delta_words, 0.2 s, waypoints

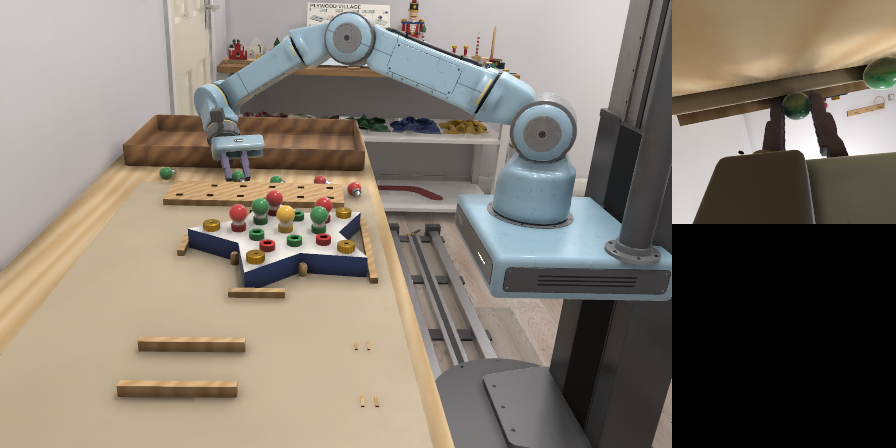R -198 389 1176, 26 60 -75, 95 -1 32, 25. Base. Camera 1181, 1 38 92, 100 -3 0

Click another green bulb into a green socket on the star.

R up 14 near 1 tipaway 0 close 25 B500500500
